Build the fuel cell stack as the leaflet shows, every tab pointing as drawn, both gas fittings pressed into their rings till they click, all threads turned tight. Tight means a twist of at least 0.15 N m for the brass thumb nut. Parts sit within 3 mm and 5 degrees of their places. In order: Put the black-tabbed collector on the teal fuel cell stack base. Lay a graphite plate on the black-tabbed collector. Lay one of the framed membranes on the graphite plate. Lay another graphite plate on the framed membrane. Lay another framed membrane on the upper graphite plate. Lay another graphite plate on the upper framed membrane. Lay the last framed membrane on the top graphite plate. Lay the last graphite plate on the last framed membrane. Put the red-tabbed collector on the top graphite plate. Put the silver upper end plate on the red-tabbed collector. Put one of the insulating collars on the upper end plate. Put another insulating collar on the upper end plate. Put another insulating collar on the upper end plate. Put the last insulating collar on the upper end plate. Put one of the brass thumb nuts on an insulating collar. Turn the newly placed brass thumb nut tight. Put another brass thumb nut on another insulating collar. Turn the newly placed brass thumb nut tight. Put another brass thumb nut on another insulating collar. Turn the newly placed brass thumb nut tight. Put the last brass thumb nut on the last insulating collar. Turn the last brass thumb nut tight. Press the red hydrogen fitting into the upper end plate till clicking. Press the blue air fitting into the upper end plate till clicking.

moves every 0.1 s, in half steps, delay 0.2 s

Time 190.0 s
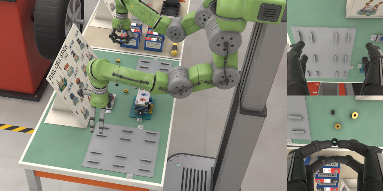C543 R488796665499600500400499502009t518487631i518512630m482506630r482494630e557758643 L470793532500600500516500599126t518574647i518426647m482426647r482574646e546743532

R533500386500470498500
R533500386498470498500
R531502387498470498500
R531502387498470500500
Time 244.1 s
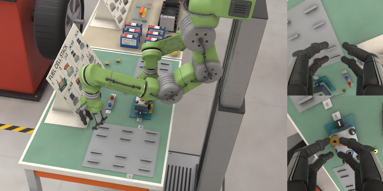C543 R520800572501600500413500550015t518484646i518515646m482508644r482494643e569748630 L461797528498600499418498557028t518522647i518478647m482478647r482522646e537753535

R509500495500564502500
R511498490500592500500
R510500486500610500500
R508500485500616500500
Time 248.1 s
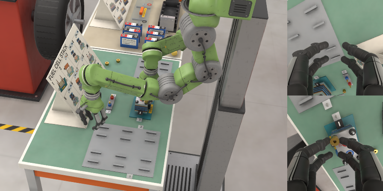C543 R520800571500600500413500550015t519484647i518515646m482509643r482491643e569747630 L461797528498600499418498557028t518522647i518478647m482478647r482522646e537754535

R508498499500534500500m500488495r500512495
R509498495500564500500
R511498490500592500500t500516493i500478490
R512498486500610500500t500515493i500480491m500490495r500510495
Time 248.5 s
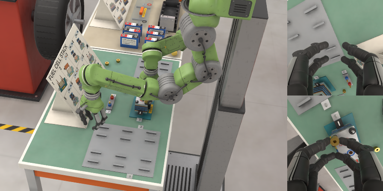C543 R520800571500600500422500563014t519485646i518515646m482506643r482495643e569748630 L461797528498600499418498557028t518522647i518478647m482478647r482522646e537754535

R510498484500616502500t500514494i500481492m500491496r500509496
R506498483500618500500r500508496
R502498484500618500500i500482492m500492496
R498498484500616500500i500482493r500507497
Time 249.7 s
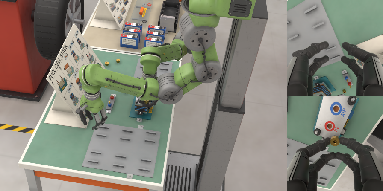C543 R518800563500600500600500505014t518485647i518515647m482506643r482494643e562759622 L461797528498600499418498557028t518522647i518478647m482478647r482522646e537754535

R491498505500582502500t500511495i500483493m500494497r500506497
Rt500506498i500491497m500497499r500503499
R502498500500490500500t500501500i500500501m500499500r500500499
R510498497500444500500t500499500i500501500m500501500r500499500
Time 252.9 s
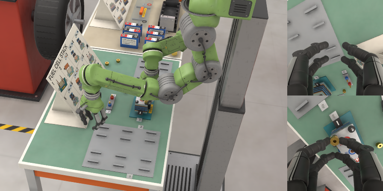C543 R521800571500600500433500574014t519485647i518515646m482505643r482494643e568750630 L461797528498600499418498557028t518522647i518478647m482478647r482522646e537754535

R506498483500616502500t500512495
R502498484500616500500r500505497
R498498484500618500500i500486495m500495498r500505498
R494500485500618500500
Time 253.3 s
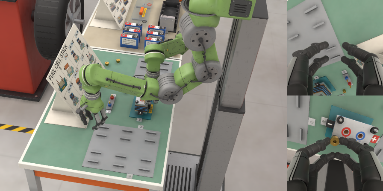C543 R522800567500600501507499600014t518485647i518515646m482505643r482494643e567753627 L461797528497600499418498557028t518522647i518478647m482478647r482522646e537754535

R490500487500616502500i500485494
R488498489500616500500
R487498492500616500500
R483500496500616500500
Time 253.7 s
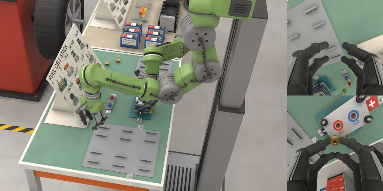C543 R520800564500600501578500562014t518485647i518516647m482506643r482493643e564757624 L461797527497600499418498557028t518522647i518478647m482478647r482522646e537754535

R484498500500616502500
R484498502500618502500t500510496
R487500506500604500500
R489498508500582500500
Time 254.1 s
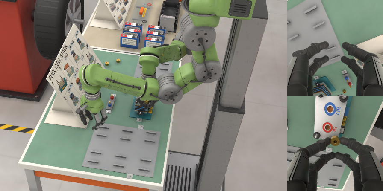C543 R516800563500600500597500475014t518485647i518516647m482506643r482493644e562760621 L461797528498600499418498557028t518522647i518478647m482478647r482522646e537754535

R497498505t500505498i500492497m500498499r500503499
R504498499500490500500t500499500i500499500m500499500r500501500
R510498497500442500500i500501500m500501500r500499500
R516500496500408500500t500499500i500501500m500502500r500498500
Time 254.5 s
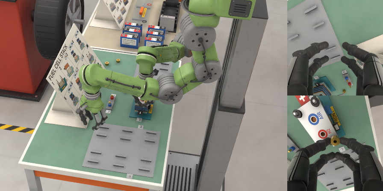C543 R515800564500600500582500443015t518485647i518516647m482506643r482493644e561761621 L461797528498600499418498557028t518522647i518478647m482478647r482522646e537754535

R520500499500390500500t500498500i500501500m500502500r500498500
R523500503500384500500t500497500i500502500m500503500r500497500
R521500505498384500500i500503500m500503500r500497500
R519500507498384500500i500502500m500505501r500495501
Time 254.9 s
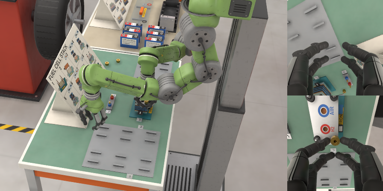C543 R518800563500600501599499515021t518482647i518519647m482508644r482490644e563758622 L461797527498600499418498557028t518522647i518478647m482478647r482522646e537754535

R518498512500384500500i500500499m500507502r500494502
R514498516500384500500m500507502r500494502
R510500517500384500500m500506502r500495502
R508500517498384500500
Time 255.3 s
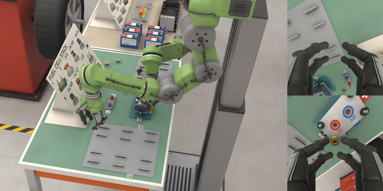C543 R521800565500600501565500576023t518481647i518520647m482514645r482485645e565755625 L461797528498600499418498557028t518522647i518478647m482478647r482522646e537754535

R505500520498384500500
R501498520500384500500r500499500
R499498518500384502500m500501500r500499500
R494498517500384500500
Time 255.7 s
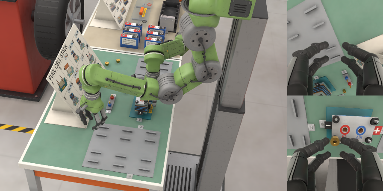C543 R522800568500600500488500599023t518481647i518520646m482518646r482482647e568752629 L461797528498600499418498557028t518522647i518478647m482478647r482522646e537754535

R492500515500394500500t500505500i500496500m500496500r500505500
R493500509500416500500
R497500506500446500500t500503500i500496500m500496500r500505500
Rt500499499i500496500m500497500
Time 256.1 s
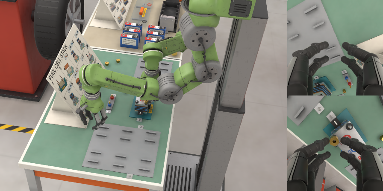C543 R520800571500600500423500563019t518482647i518518646m482517646r482483647e569749630 L461797528498600499418498557028t518522647i518478647m482478647r482522646e537754535

Rt500507497i500492497m500493497r500508497
Rt500514495i500484494m500485494r500516493
R502498500t500518493i500479490m500480491r500520490
R504498499498512502500m500486493
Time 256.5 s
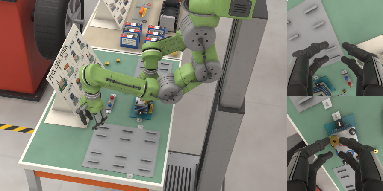C543 R520800572500600500413500550016t518484646i518515646m482511645r482490645e569748630 L461797528498600499418498557028t518522647i518478647m482478647r482522646e537754535

R506498497498532502500t500517493r500513494
R507498493500562500500t500516494m500489495r500511495
R511498488500592500500t500515494i500481492m500490495
R510498484500610500500t500514494i500482492m500491496r500510495
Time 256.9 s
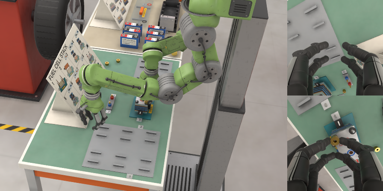C543 R520801571500600500422500562014t518485646i518515646m482506643r482495643e569749630 L461797528497600499418498557028t518522647i518478647m482478647r482522646e537754535

R508498483500616500500t500513495i500483493m500492497r500508496
R504498483500616500500t500512495i500484494m500493497r500507497
R501498482500616502500i500485494m500494497r500506497
R498500482500616500500t501511496i500486495m500495498
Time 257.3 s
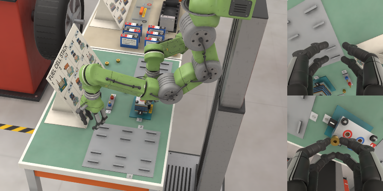C543 R522800568500600500486500599014t518485647i518515646m482506643r482495643e567753628 L461797528497600499418498557028t518522647i518478647m482478647r482522646e537754535

R494500485500616500500t501510496r500505498
R490498487500618500500i500486495m500496498
R488500489500616500500t500509497i500487495r500504498
R487500492500616500500
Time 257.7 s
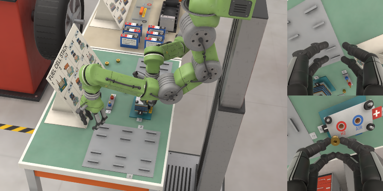C543 R521800564500600500563500578014t518485647i518516647m482507644r482495644e565756624 L461797528497600499418498557028t518522647i518478647m482478647r482522646e537754535

R485498496500616500500t500508497m500497498r500503498
R484500500500616500500i500488495m500497499r500503499
R484500502500616500500
R486498504502604500500
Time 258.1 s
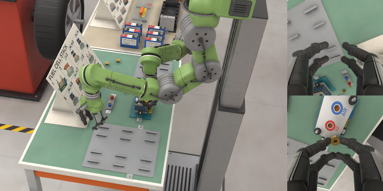C543 R518800563500600500600500507015t518485647i518516647m482507643r482494643e562759622 L461797528498600499418498557028t518522647i518478647m482478647r482522646e537754535

R491498505500582500500
R497500505500540500500t500504498i500494498m500498499r500502499
R504498499500490500500t500501500i500500501m500500499r500500499
R512498496500444500500t500499500i500501500m500501500r500499500
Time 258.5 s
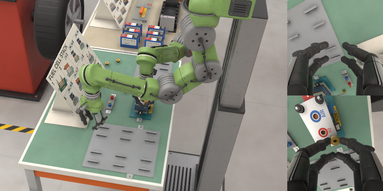C543 R515801564500600500583500444015t518485647i518516646m482507644r482494644e561761621 L461797528498600499418498557028t518522647i518478647m482478647r482522646e537754535

R518500496500408500500t500498500i500501500m500502500r500498500
R520500497500390500500i500502499m500503500r500497500
R520500501500384500500t500498499i500503499m500503500r500497500
R519498505498384500500t500497500m500503501r500497501
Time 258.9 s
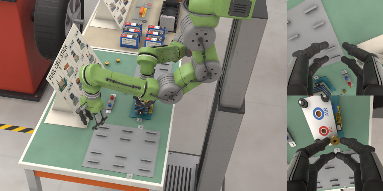C543 R517801563501600501599500485019t518483647i518518647m482509644r482493644e562759621 L461797528498600499418498557028t518522647i518478647m482478647r482522646e537754535

R519498509498384500500t500498500i500501500m500506502r500493502
R518500514500384500500i500499501m500507502r500492502
R514500516500384500500m500506502r500493502
R510500517500384500500i500499500m500504501r500495501
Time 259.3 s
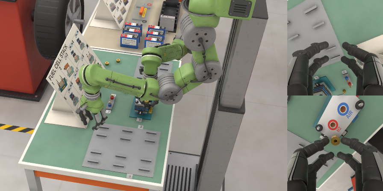C543 R520800564500600501578500562024t518480647i518520646m482514645r482487645e565756624 L461797528498600499418498557028t518522647i518478647m482478647r482522646e537754535

R506498517498384500500
R504498518498384500500
R501500520500384500500
R499500518500384502500
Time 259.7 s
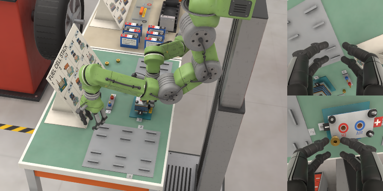C543 R522800567500600500508500600022t518480647i518519646m482519646r482481646e567753628 L461797528498600499418498557028t518522647i518478647m482478647r482522646e537754535

R494500517500386500500
R492498515500396500500t500505500i500496500m500496500r500504500
R493498511500418500500
R497500506500446500500t500505500i500496500m500496500r500504500
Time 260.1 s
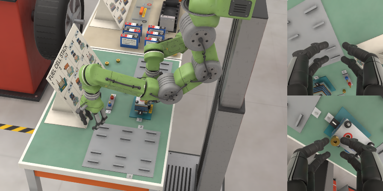C543 R521801570500600500433500575022t518480647i518519646m482519646r482481646e569750630 L461797528498600499418498557028t518522647i518478647m482478647r482522646e537754535

R500500502500476500500t500503498i500497499m500498499r500503499
Rt500509496i500488495m500490496r500510496
Rt500514494i500480491m500482492r500518492
Rt500516493i500477489m500482491r500518491
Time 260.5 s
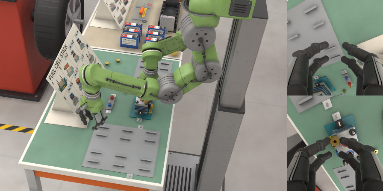C543 R520801571500600500413500549016t518484646i518516646m482513645r482487645e569749630 L461797528498600499418498557028t518522647i518478647m482478647r482522646e537754535

R502498502t500516493i500477490m500487494r500513494
R502498502500504500500t500516493
R504498499500524500500
R508498497500548500500
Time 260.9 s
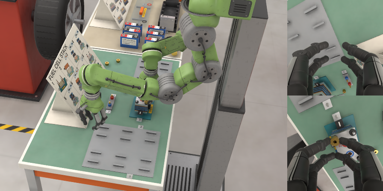C543 R520801571500600500413500550014t518485646i518515646m482506642r482494642e569749630 L461797528498600499418498557028t518522647i518478647m482478647r482522646e537754535

R511498492500578500500e500504500 Le500502500
R511498490500602500500
R510498486500614502500
R508498485500616502500
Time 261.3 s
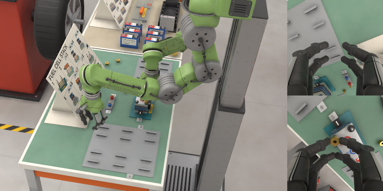C543 R521801570500600500440500580014t518485646i518515646m482505642r482494642e568750630 L461797528497600499418498557028t518522647i518478647m482478647r482522646e537754535

R504498483500616500500
R500498484500616500500
R496498484500616500500
R494500485500616500500
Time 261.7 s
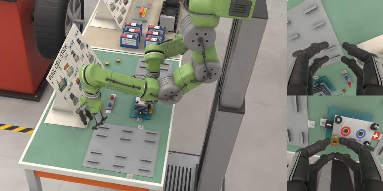C543 R522801567500600500517500599014t518485646i518515646m482505642r482494642e567753627 L461797528497600499418498557028t518522647i518478647m482478647r482522646e537754535

R492498487500616500500
R488498489500616500500
R487498492500616500500
R485500494500616500500
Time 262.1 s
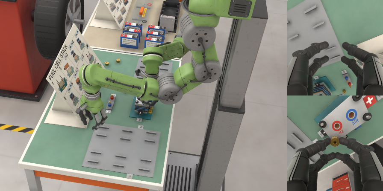C543 R520801564500600500583500555014t518485646i518515646m482506642r482494642e564757623 L461797528497600499418498557028t518522647i518478647m482478647r482522646e537754535

R484498498500616500500
R484498502500614500500t501515494i500478490m500489495r500511495
R487500506502594500500
R493498505502564500500t501512495i500483493m500492496r500508496
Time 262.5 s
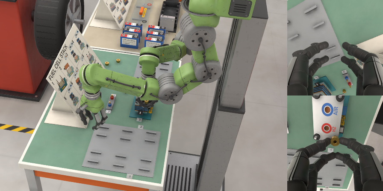C543 R516801563501600500597499477014t518485646i518515646m482506642r482494642e562760621 L461797528497600499418498557028t518522647i518478647m482478647r482522646e537754535

R500498502500514502500t500504499i500494498m500497499r500503499
R508498501500466502500t500499500i500501500m500501500r500499500
R514494500500420500500t500499500i500501500m500501500r500499500
R520490499500392500500t500498500i500501500m500502500r500498500
